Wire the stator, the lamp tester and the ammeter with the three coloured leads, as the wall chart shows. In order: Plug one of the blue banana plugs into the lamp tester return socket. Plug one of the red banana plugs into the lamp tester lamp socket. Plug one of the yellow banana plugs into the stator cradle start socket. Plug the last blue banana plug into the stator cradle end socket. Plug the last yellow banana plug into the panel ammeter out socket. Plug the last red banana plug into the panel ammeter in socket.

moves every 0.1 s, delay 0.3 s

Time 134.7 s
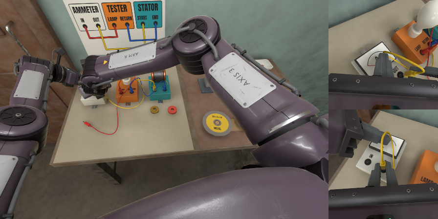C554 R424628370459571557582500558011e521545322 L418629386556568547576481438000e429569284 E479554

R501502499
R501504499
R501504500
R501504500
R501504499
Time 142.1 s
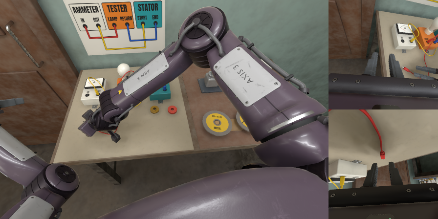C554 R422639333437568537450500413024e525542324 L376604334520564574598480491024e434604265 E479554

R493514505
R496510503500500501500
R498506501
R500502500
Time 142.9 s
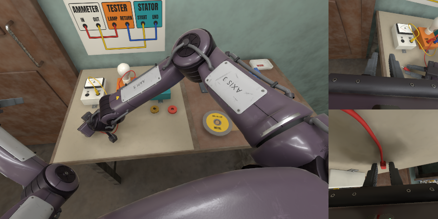C554 R417647337436568537450500414024e521552322 L376604334520564574598480491024e434604265 E479554

hold
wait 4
R501499500
hold
hold
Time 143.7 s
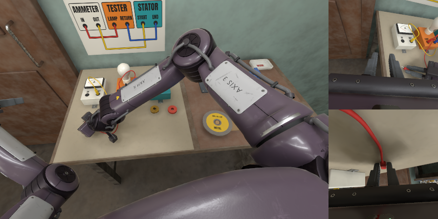C554 R417647337436568537450500413011e522552322 L376604334520564574598480491024e434604265 E479554

hold
R501493499
R501486500
R501476502497504502500
R501469503493509504500
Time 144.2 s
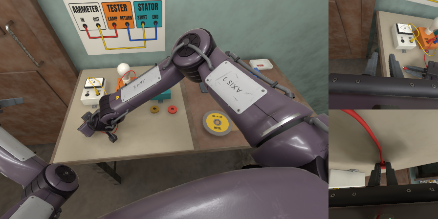C554 R417647337436568537450500414011e521552322 L376604334520564574598480491024e434604265 E479554

R501468504486518508500
R501470506479527512500
R500474507475531514500
R499477508474533515500e505515502
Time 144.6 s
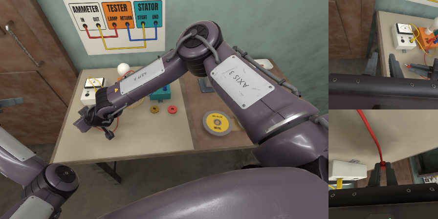C554 R417635338437568538441491420011e526548325 L376604334520564574598480491024e434604265 E479554

R500478508475534516500e502514500
R500478509475535517500
R500479511475535517500
R499480512476535517500
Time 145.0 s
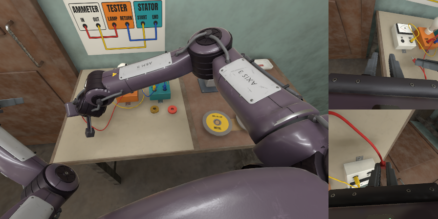C554 R416624341441569541419452466011e530555326 L376604334520564574598480491024e434604265 E479554

R498480513477535518500
R498482515477535519500
R498485518477536519500
R498489520477536520500
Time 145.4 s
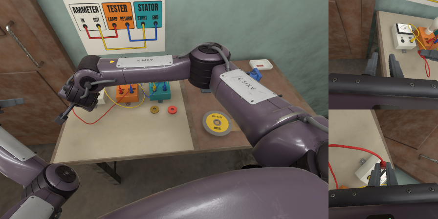C554 R416617346445571545431432523011e529561325 L376604334520564574598480491024e435604265 E479554

R498495521478537521500
R499500522479537520500e488514490
R499506521479537521500e489513490
R499512519479537522500
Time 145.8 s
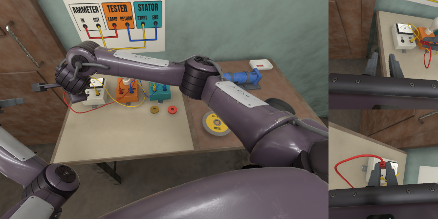C554 R414610355451572549488439578011e524571321 L376604334520564574598480491024e435604265 E479554

R500518516480537522500
R500522512482535520500
R500525509488526515500
R500526507493516510500
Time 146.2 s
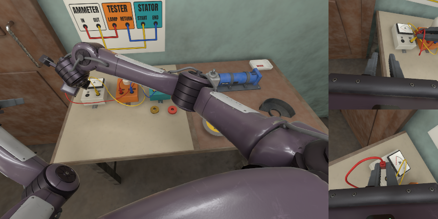C554 R413615365456574551551474582011e520578315 L376604334520564574598480491024e435604265 E479554

R499520504497507505500
R500514502
R501506501
hold
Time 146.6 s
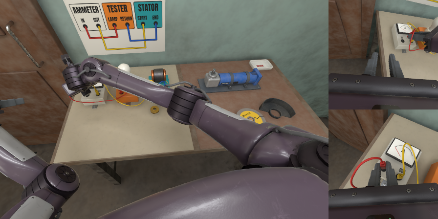C554 R412625369460575553579499562011e519583312 L376604334520564574598480491024e435604265 E479554

hold
hold
R502500499500500501500
R502502498
R501504498499500501500
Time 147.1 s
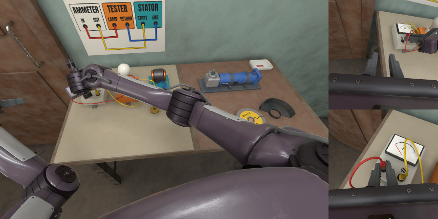C554 R412629369460574553579500561011e518584311 L376604334520564574598480491024e435604265 E479554

R501504499
R502505499
R502505499
R502506498
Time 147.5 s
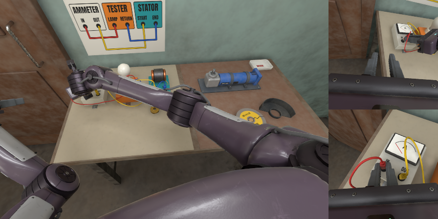C554 R412630369459574553579501561011e519585311 L376604334520564574598480491024e435604265 E479554

R502507498
R502508498
R502508498
R502509498
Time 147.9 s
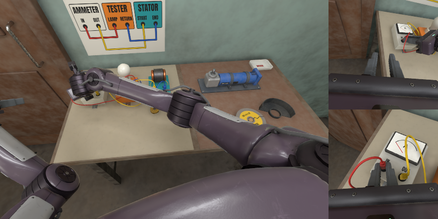C554 R412632369458574553580501561011e518585311 L376604334520564574598480491024e435604265 E479554

R502510498
R502510498
hold
R502504498
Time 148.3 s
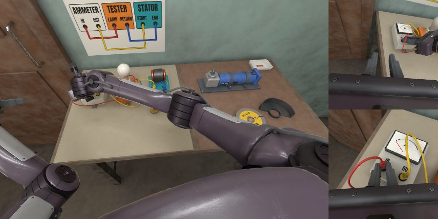C554 R411634370458573554580501560011e518586311 L376604334520564574598480491024e434604265 E479554

R502501498499500499500
hold
hold
R502499499500500500500
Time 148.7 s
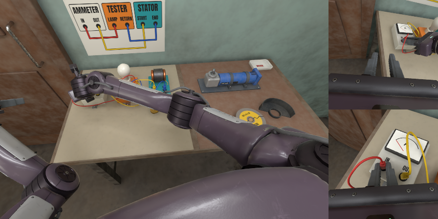C554 R412634370458574553580501560011e518586311 L376604334520564574598480491024e434604265 E479554

hold
hold
hold
R502499499500500500513
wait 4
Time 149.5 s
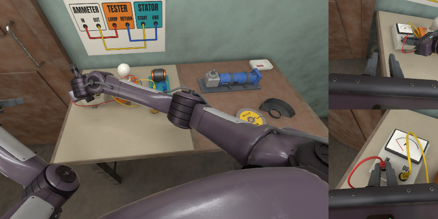C554 R412634369459574553580501560011e519586310 L376604334520564574598480491024e435604265 E479554

hold
R501498499
hold
hold
hold
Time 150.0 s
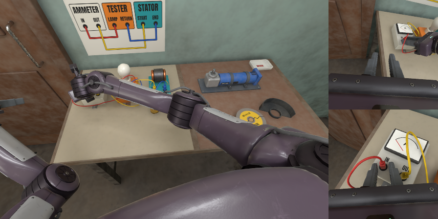C554 R412635369459574553580501560024e519586310 L376604334520564574598480491024e435604265 E479554

Re496493502
R502499499499500500500e495485506
R502499499e495479508
Re494479507
Re493480505
